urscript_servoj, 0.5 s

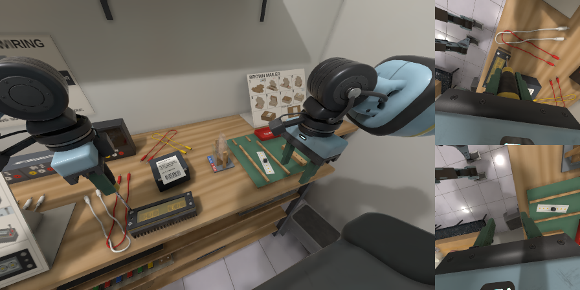R joints 133 71 -85 132 -72 101 -27, 354 -302 191, 0 0 -100, 100 -1 0, 55. L joints 133 33 -89 104 106 -95 -6, 467 127 199, -1 -1 -100, 98 21 -1, 29. Torso joints 405. Base. Head -21 39. Camera 194 -31 471, 72 -28 -63, -36 -93 0
servoj([2.3256, 1.2401, -1.4822, 2.3042, -1.2501, 1.7696, -0.4636]) # right
rq_move(127) # right
servoj([2.3175, 0.5829, -1.5580, 1.8238, 1.8485, -1.6631, -0.1044]) # left
rq_move(188) # left
set_torso([0.405])
set_base([0.000, 0.000, 0.0000])
set_head([-0.3685, 0.6841])

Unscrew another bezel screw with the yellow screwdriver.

servoj([2.3248, 1.2405, -1.4828, 2.3047, -1.2508, 1.7690, -0.4636]) # right
servoj([2.2477, 0.5666, -1.4711, 1.8135, 1.8016, -1.7319, -1.2691]) # left
rq_move(255) # left
set_base([0.000, 0.000, -0.0001])
